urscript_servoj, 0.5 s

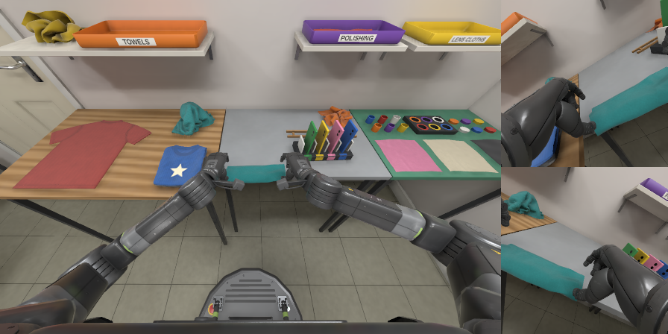R joints 44 48 -66 122 -1 -59 83, 499 -124 67, 41 25 -88, 91 1 42, 35, tips 15 13 124, 15 81 126, 6 44 74, -10 40 66, -21 39 59. L joints 28 29 -46 121 -7 -69 59, 499 89 68, 43 -15 -89, -90 0 -43, 35, tips 14 -12 124, 15 -81 125, 7 -44 74, -10 -40 66, -21 -39 59. Torso joints 261. Base. Head 0 47. Camera 104 -1 564, 63 0 -78, 0 -100 0
servoj([0.7755, 0.8455, -1.1536, 2.1279, -0.0149, -1.0255, 1.4440]) # right
rq_move(162) # right
set_thumb([0.015, 0.013, 0.124]) # right
set_index([0.015, 0.081, 0.126]) # right
set_middle([0.006, 0.044, 0.074]) # right
set_ring([-0.010, 0.040, 0.066]) # right
set_little([-0.021, 0.039, 0.059]) # right
servoj([0.4807, 0.5072, -0.7977, 2.1079, -0.1230, -1.2061, 1.0246]) # left
rq_move(162) # left
set_thumb([0.014, -0.012, 0.124]) # left
set_index([0.015, -0.081, 0.125]) # left
set_middle([0.007, -0.044, 0.074]) # left
set_ring([-0.010, -0.040, 0.066]) # left
set_little([-0.021, -0.039, 0.059]) # left
set_torso([0.261])
set_base([0.000, 0.000, 0.0000])
set_head([-0.0012, 0.8216])

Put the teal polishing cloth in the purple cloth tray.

servoj([0.4863, 0.8380, -1.1324, 2.0650, -0.7207, -0.8654, 1.7704]) # right
set_thumb([0.015, 0.012, 0.124]) # right
set_index([0.015, 0.082, 0.126]) # right
set_middle([0.006, 0.044, 0.073]) # right
set_ring([-0.010, 0.041, 0.066]) # right
servoj([0.2239, 0.4976, -0.8222, 2.0500, -0.7199, -0.8991, 1.2811]) # left
set_ring([-0.010, -0.041, 0.066]) # left
